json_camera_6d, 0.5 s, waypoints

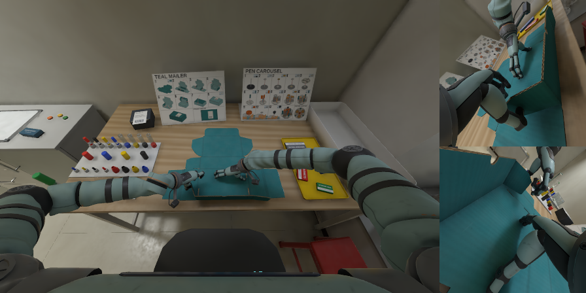R 50 162 726, -2 62 79, -100 -9 4, 81, tips 13 -32 89, 17 110 90, 4 111 90. L -106 163 664, 15 50 85, -74 62 -24, 31, tips 13 -9 91, 13 -69 91, 5 -37 62. Base. Head 0 49. Camera 666, 0 -62 -78
{"right": {"position": [0.050, 0.162, 0.726], "rotation": [-0.095, 0.781, -0.617, -0.995, -0.087, 0.042], "gripper": 0.081, "thumb": [0.013, -0.032, 0.089], "index": [0.017, 0.110, 0.090], "middle": [0.004, 0.111, 0.090]}, "left": {"position": [-0.106, 0.163, 0.664], "rotation": [0.650, 0.598, -0.468, -0.745, 0.624, -0.237], "gripper": 0.031, "thumb": [0.013, -0.009, 0.091], "index": [0.013, -0.069, 0.091], "middle": [0.005, -0.037, 0.062]}, "base": [0.000, 0.000, 0.000], "head": [0.001, 0.860]}

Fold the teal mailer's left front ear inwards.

{"right": {"position": [0.052, 0.171, 0.734], "rotation": [-0.082, 0.776, -0.625, -0.997, -0.065, 0.050], "gripper": 0.081, "thumb": [0.010, -0.025, 0.095], "index": [0.017, 0.110, 0.090], "middle": [0.006, 0.093, 0.099]}, "left": {"position": [-0.047, 0.169, 0.665], "rotation": [0.341, 0.736, -0.585, -0.921, 0.386, -0.051], "gripper": 0.030, "thumb": [0.013, -0.010, 0.091], "index": [0.013, -0.069, 0.091], "middle": [0.006, -0.037, 0.062]}, "base": [0.000, 0.000, 0.000], "head": [0.001, 0.860]}
